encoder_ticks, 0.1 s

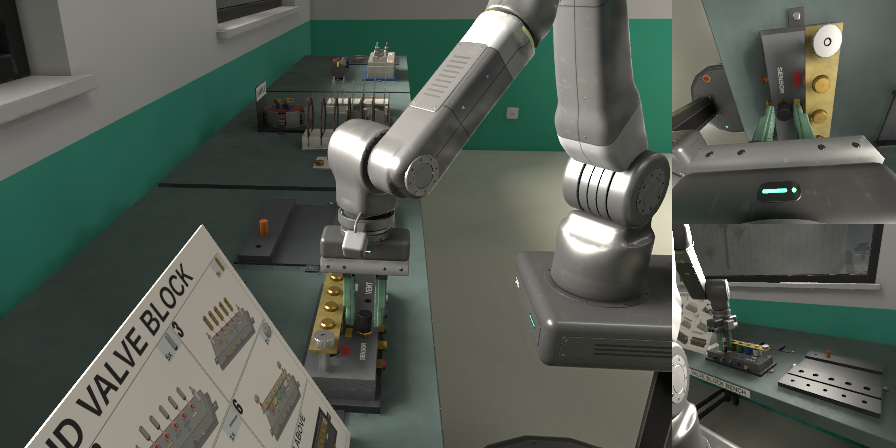R joints -40 35 97 0 48 130, 442 234 895, 0 0 -100, 100 -1 0, 26. Torso joints 432. Base. Camera 413 902 1316, 9 -91 -40, -100 -9 -1
1595,2442,3149,2048,2596,3533,26,432,0,0,2048

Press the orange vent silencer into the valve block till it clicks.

1596,2430,3144,2048,2614,3532,26,432,0,0,2048
